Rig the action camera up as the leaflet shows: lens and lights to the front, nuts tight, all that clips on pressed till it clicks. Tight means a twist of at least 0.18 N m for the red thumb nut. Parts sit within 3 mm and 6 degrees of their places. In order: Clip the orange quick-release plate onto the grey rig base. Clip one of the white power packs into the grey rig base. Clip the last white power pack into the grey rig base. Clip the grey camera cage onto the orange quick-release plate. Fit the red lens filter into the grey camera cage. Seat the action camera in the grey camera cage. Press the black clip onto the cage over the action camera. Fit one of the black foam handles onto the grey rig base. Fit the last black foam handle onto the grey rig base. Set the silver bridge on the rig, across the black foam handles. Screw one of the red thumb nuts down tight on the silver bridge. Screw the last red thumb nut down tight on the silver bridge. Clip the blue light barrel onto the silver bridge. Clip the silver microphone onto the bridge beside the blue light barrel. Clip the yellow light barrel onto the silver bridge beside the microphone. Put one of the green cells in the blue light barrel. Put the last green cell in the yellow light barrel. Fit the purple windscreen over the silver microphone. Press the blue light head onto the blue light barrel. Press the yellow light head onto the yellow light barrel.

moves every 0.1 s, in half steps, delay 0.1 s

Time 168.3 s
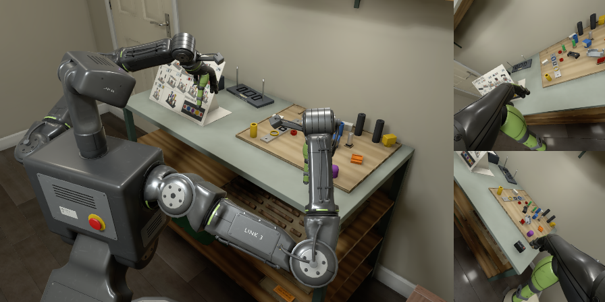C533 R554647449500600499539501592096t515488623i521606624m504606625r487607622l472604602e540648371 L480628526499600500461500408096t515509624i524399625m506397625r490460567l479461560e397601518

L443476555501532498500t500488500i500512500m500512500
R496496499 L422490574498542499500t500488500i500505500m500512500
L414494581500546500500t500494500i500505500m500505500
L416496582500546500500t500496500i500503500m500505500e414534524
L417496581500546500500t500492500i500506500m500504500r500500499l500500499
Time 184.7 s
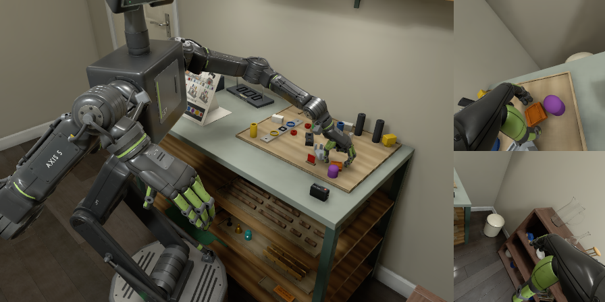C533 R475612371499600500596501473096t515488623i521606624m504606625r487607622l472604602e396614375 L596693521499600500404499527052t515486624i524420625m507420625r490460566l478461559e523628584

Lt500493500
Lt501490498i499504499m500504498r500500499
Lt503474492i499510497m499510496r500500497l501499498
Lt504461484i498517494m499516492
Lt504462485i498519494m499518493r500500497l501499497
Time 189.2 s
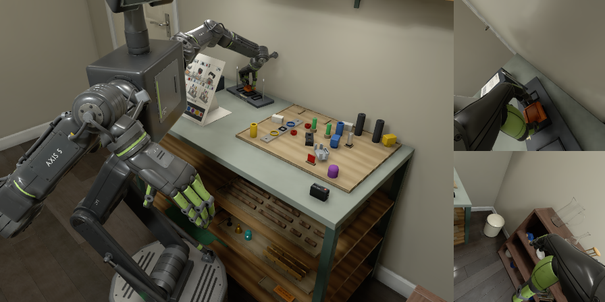C533 R475612371499600500596501473096t515488623i521606624m504606625r487607622l472604602e396614375 L525687684500600500556500417033t515477624i524429625m506429625r490457556l478458551e479604629

hold
L503498494
hold
hold
L500504494500498500500
L498510490499496501500
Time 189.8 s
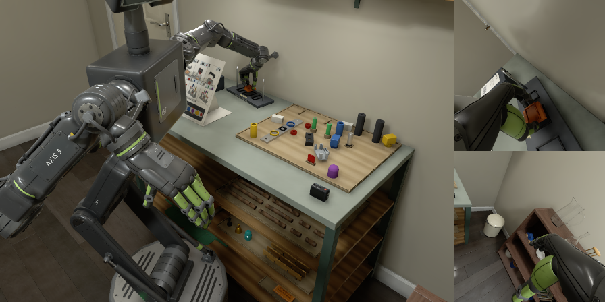C533 R475612371499600500596501473096t515488623i521606624m504606625r487607622l472604602e396614375 L525687683500600500556500417033t515477624i524429625m506429625r490457556l478458551e479604629

L498514493
L500514497500498500500
L500512497
L499510499
L499506499
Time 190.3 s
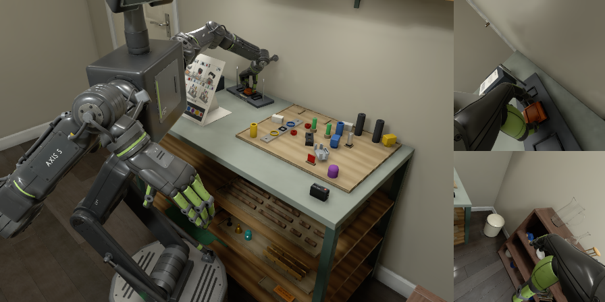C533 R475612371499600500596501473096t515488623i521606624m504606625r487607622l472604602e396614375 L525691682500600499558499419033t515477624i524429625m506429625r490457556l478458551e481606628

hold
hold
L501498499
hold
Lt504467489
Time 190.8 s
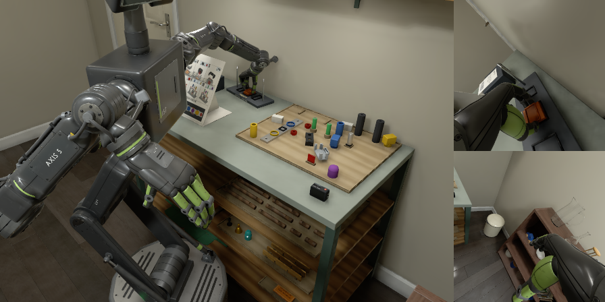C533 R474612371499600500596501473096t515488623i521606624m504606625r487607622l472604602e396614375 L525692682500600499558500419033t514477624i524429625m506428625r490457556l478458551e481606628

L501502499
L501508499
L500512497
L500518497
L501520499t504466488
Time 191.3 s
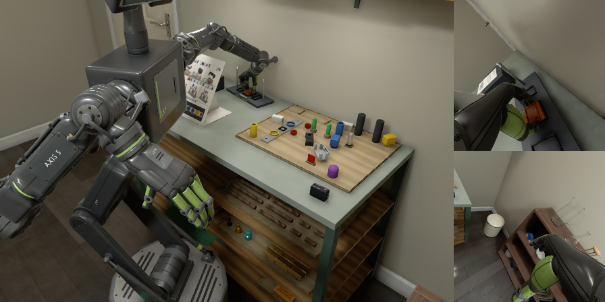C533 R474612371499600500596501473096t515488623i521606624m504606625r487607622l472604602e396614375 L525692682500600500558500419033t514478624i524429625m506429625r490457556l478458551e482606628

L503522497t505464487i497518495m499517494
L503522497t505463486i497519494m499518493
hold
Lt505461484i498520494m499519493
Lt505460484
Lt504469490i499515496m500515495
L503508497t501489498i500505499m500505499
L503498497t500501500i500499500m500499500
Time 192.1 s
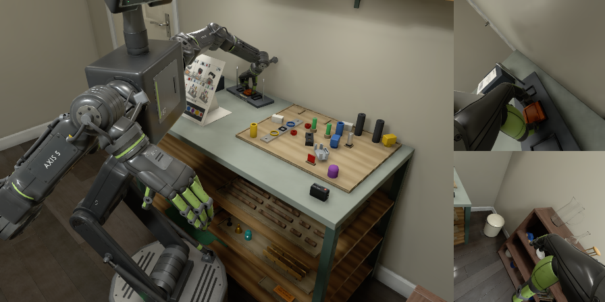C533 R474612371499600500596501473096t515488623i521606624m504606625r487607622l472604602e396614375 L525693682500600500558500419033t514478624i523430625m506429624r490457556l478458551e482607627

L503498497t500503500i499497500m499497500
L500494497t500505500i499496500m500496500
L500474494t501511500i500490500m500490500r500500503l501502502
L498454487500502500500t501500500i501498500m500498500r500502510l501503509
L496454461500514497500t501491500i501504500m500504500l501502508
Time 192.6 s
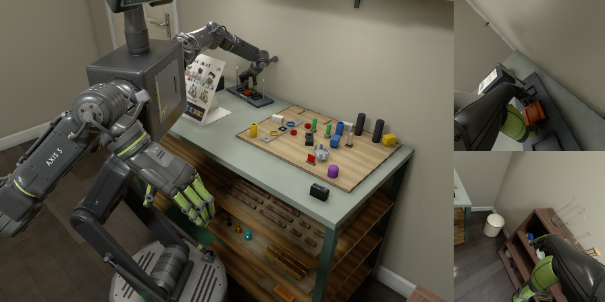C533 R475612372499600500596501473096t515488623i521606624m504606625r487607622l472604602e396614375 L525690682500600499558499419046t514484624i523423625m506423625r490458556l478459551e481605628

L491464434501528496500t500493500i500504500m500504500
L488474410503536494500t500498500i500501500
L488486390501542493500t501487497i499507499m500506499r500500499l500500499
L494494380501548493500t500501500i500502500m500502500r500500501l500500501e446470505
L506496377501552493500t500493499i500504500m500504500r500500499l500500499
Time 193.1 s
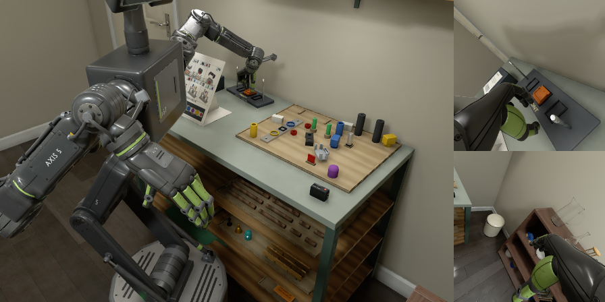C533 R474612371499600500596501473096t515488623i521606624m504606625r487607622l472604602e396614375 L523682662504600500535499406036t515477624i523426625m506425625r490459565l479461559e465593632

L525496379500552492500t499507502i501498501m500498501r500500501l500500501
L543496387498552493500t500505501
L561496393497552494500i500498500
L576496404496550493500
L582496415497548492500
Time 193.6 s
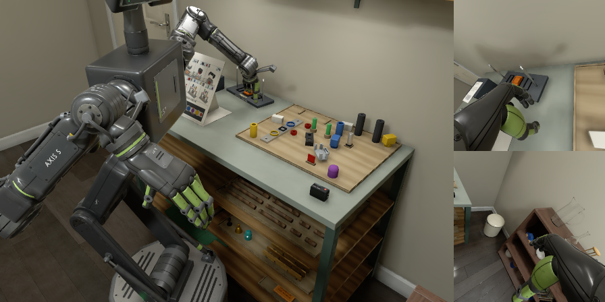C533 R474612371499600500596501473096t515488623i521606624m504606625r487607622l472604602e396614375 L531680631511599497486499401037t515479625i524427626m506427625r490459566l479461560e463592632

L584498422498546493500
L567506437497536494500
L540518463498520496500
L516522482500510497500
L504512496
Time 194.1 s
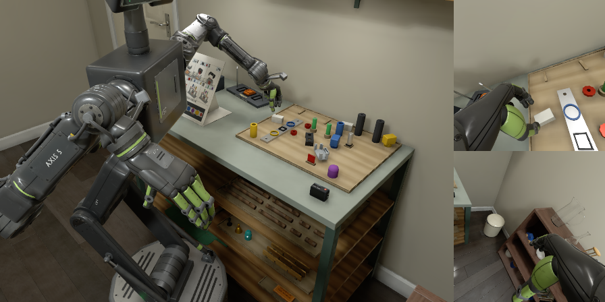C533 R475612371499600500596501473096t515488623i521606624m504606625r487607622l472604602e396614375 L550682612514599491452498412038t515480625i524427625m506426625r490459566l479461560e473599631

hold
hold
hold
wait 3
L500500503
hold
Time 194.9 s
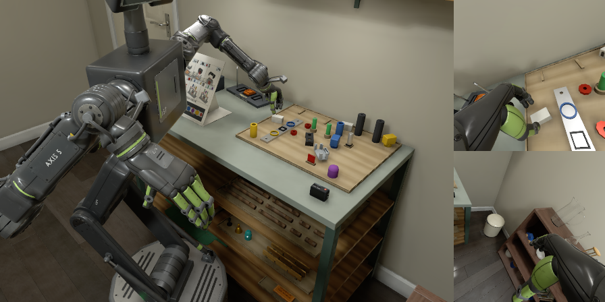C533 R474612371499600500596501473096t515488623i521606624m504606625r487607622l472604602e396614375 L550684611515598490451499413038t515480625i524427625m506426625r490459566l479461560e474600630

hold
hold
L498510496
L497522492
L497528494501500499500
L499526499
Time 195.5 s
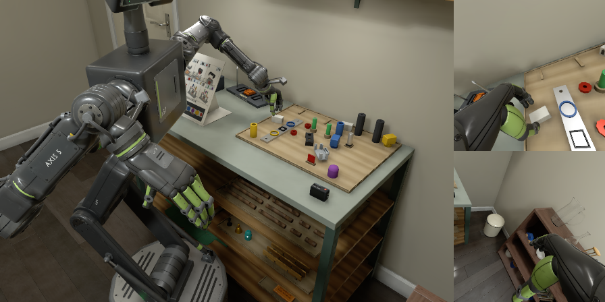C533 R474612371499600500596501473096t515488623i521606624m504606625r487607622l472604602e396614375 L550686611514598490451499413038t515480625i524427625m506426625r490459566l479461560e475600630

L499524499
L500522500t500492500i500506500m500506500
L501512499t500486500i500512500m500512500
Lt500487500i500512500m500512500
Lt500497500i500504500m500503500
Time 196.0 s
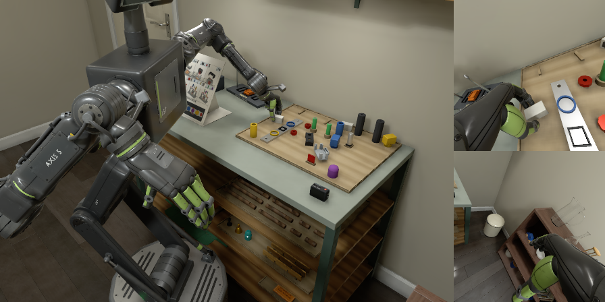C533 R475612371499600500596501473096t515488623i521606624m504606625r487607622l472604602e396614375 L550692610515598491451499413026t515473625i524432626m506432626r490459566l479461560e478603629

Lt501488496i499504498m500504497r500500499l500500499
L499500501t503473489i498511496m499511494r500500497l501500497
Lt505461480i497518492m499518491
Lt505463482i497519493r500500497
L500494500t504463482i497521492m499520491r500500497l501500497
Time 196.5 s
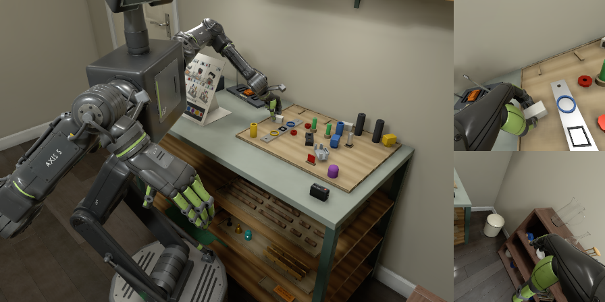C533 R475612371499600500596501473096t515488623i521606624m504606625r487607622l472604602e396614375 L550693611515598491451500413018t515468624i523435625m506435625r490459564l479461558e478603629

L499472501t504464482
L495446509500498500500r500500497
L480428539499486499500m500519491r500499497l500500498
L464422571500474500500
L455424589500468500500e425458510
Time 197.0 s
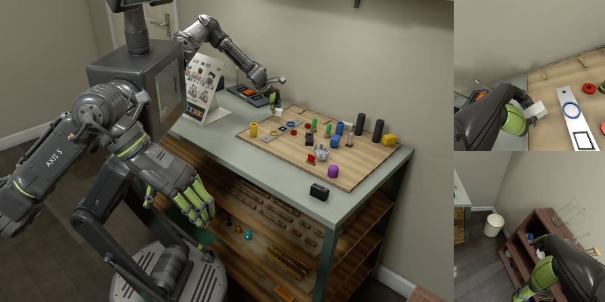C533 R475612371499600500596501473096t515488623i521606624m504606625r487607622l472604602e396614375 L547681617516598492458500409017t516468624i522435625m506436625r490459559l479461554e468595631

L451428594500466500500r500499498l500499498
L450428598499466501500
L450428598499466501500
L452432595500466500500t503464482r499499499l500499499
L456436588500470500500
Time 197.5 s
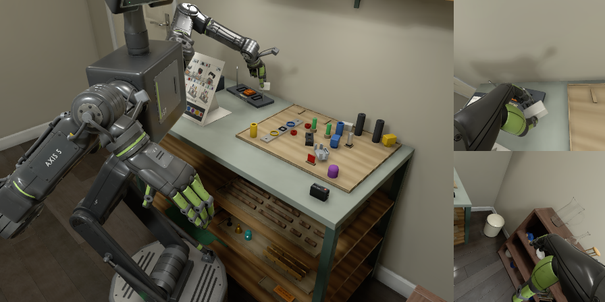C533 R474612371499600500596501473096t515488623i521606624m504606625r487607622l472604602e396614375 L535663640517598496485499401017t516468624i522435625m506436625r490458557l479460552e453587632

L466448569501476501500
L476464546501482501500
L488482524
hold
hold
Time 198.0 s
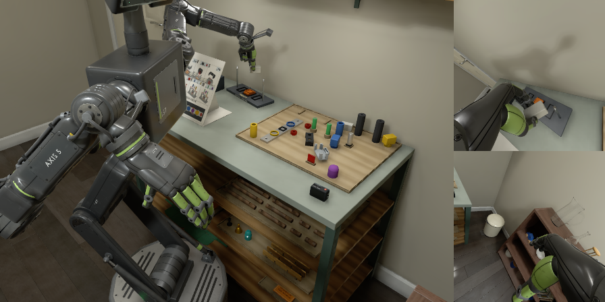C533 R474612371499600500596501473096t515488623i521606624m504606625r487607622l472604602e396614375 L527651657517598500505499400017t515468624i522435625m506436625r490457556l478459551e446583630

hold
hold
hold
L503498497
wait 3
B504498500
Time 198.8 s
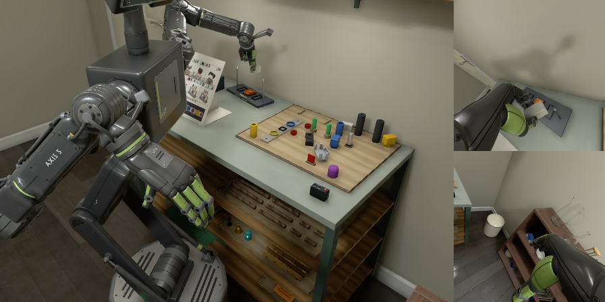C533 R474612371499600500596501473096t515488623i521606624m504606625r487607622l472604602e396614375 L527651657517598500505499400017t515468624i522435625m506436625r490457556l478459551e446583630

B514492500
B524485499
B528483499
B522487499
hold
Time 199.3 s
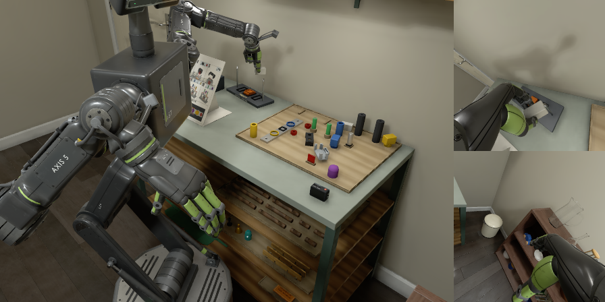C533 R481612364499600500596501473096t515488623i521606624m504606625r487607622l472604602e403614368 L534651649517598500504499400017t515468624i522435625m506436625r490457556l478459551e453583623

hold
hold
hold
hold
hold
